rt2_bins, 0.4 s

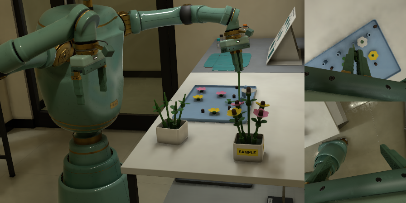R 361 -441 1083, 0 0 -100, 0 -100 0, 110. L 616 234 986, 20 -15 -97, -61 -79 -1, 8. Base. Camera 1047 -1427 1457, -42 84 -33, 90 42 -8

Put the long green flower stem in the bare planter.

0 128 128 128 128 128 128 0 114 99 169 128 128 128 255 128 128 128
